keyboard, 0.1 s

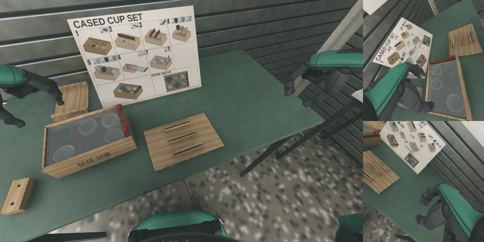R 295 255 266, -1 100 0, -51 -1 86, 30, tips 15 24 124, 24 69 125, 7 69 125, -10 40 66, -21 39 60. L -327 270 223, 2 100 1, -60 2 -80, 70, tips 15 -4 124, 24 -89 125, 6 -89 125, -10 -40 66, -21 -39 59. Base. Camera 1257, 1 81 59, 100 -2 0

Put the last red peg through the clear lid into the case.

R> x1 L> a8 r4 s7 q4
